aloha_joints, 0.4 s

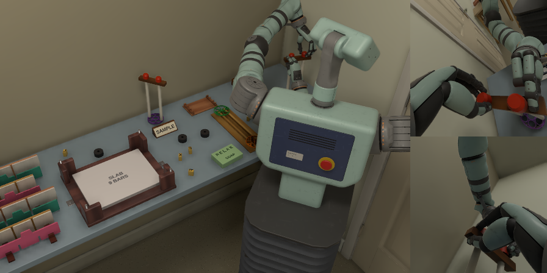R joints 59 -4 -59 57 -91 -58 155, 563 211 198, 82 57 0, 0 0 100, 1, tips 13 29 104, 13 48 106, 6 38 52. L joints 89 35 -45 38 149 -125 -37, 603 151 222, 0 0 -100, 28 96 0, 16, tips 13 -24 104, 20 -52 105, 5 -53 105. Torso joints 251. Base. Camera -1104 -79 1221, 70 28 -66, 37 -93 0
[1.552, 0.605, -0.787, 0.655, 2.598, -2.182, -0.645, 0.20, 0.013, -0.024, 0.104, 0.020, -0.052, 0.105, 0.005, -0.053, 0.105, 1.028, -0.078, -1.026, 0.990, -1.584, -1.012, 2.706, 0.02, 0.013, 0.029, 0.104, 0.013, 0.048, 0.106, 0.006, 0.038, 0.052, 0.251, 0.000, 0.000, 0.000]

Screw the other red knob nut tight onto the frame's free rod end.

[1.388, 0.868, -0.818, 1.262, 2.159, -1.549, -0.078, 0.27, 0.014, -0.022, 0.105, 0.020, -0.056, 0.105, 0.005, -0.056, 0.105, 1.027, -0.077, -1.026, 0.991, -1.582, -1.011, 2.705, 0.00, 0.018, 0.059, 0.088, 0.021, 0.015, 0.086, 0.006, 0.038, 0.052, 0.251, 0.000, 0.000, 0.000]
